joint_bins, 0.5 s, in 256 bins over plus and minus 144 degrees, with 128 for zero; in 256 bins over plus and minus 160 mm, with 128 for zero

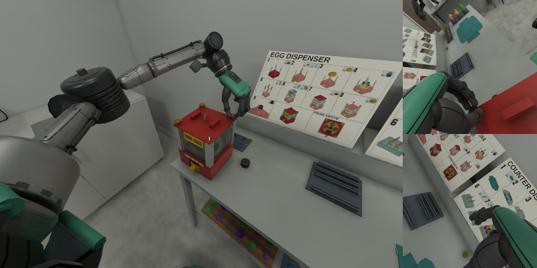R joints 160 95 -130 104 94 -76 -4, 457 -440 1088, -1 1 -100, 96 26 -1, 96, tips 15 -12 123, 24 106 124, 6 106 126, -10 41 66, -22 39 60. L joints 100 35 -84 65 122 -85 -71, 564 128 1029, 2 1 -100, 20 98 2, 7, tips 26 -37 122, 23 -58 124, 6 -60 124, -10 -42 58, -22 -41 52. Torso joints 247. Base. Head 25 34. Camera 131 38 1309, 68 35 -65, 42 -91 -5

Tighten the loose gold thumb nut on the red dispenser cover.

128 128 128 128 128 128 128 254 128 128 128 128 128 128 128 128 128 128 128 128 128 128 128 129 115 129 108 126 109 101 76 126 143 131 128 120 129 128 120 130 128 131 134 129 130 133 128 128 128 128 128 128
